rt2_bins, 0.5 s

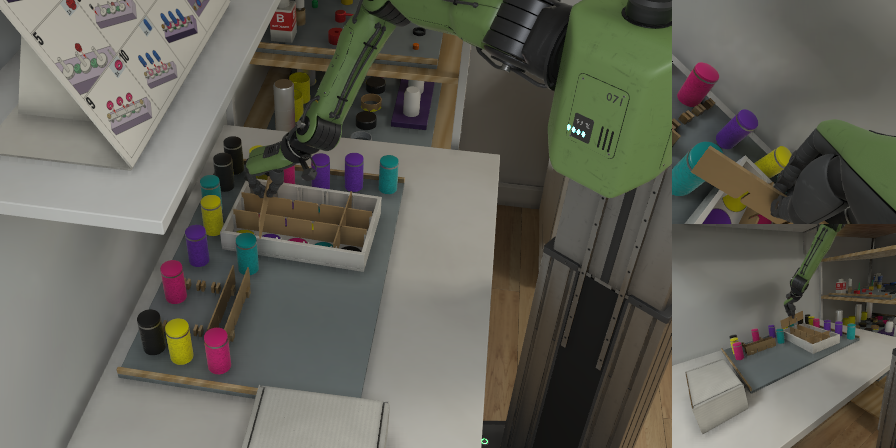R 200 -642 165, -12 -18 -98, 59 -80 7, 0, tips 14 40 124, 20 53 125, 4 55 125, -10 40 66. Base. Camera 1070 444 1293, -53 -53 -66, -71 70 0

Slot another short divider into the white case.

0 82 120 107 142 132 118 255 128 128 128 128 128 128 128 128 128 128 128 128 128 128 128
